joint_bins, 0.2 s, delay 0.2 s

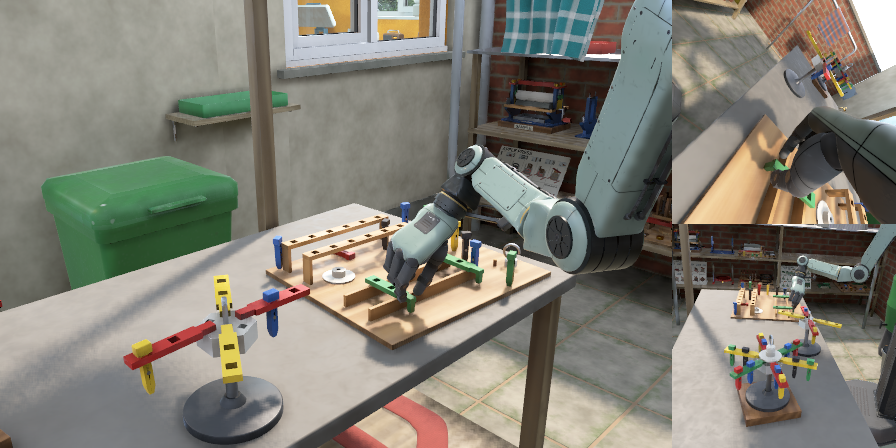R joints 11 14 83 40 -98 -115, 562 38 62, 26 7 -96, -24 97 0, 11, tips 19 35 149, 21 77 150, 8 52 89, -13 48 79. Torso joints 777. Base. Camera -337 587 582, 86 -38 -34, -41 -91 -2

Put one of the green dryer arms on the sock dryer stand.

128 128 127 128 129 127 1 128 130 128 128 126 128 128 128 128 128 128 128 128 128 128 128
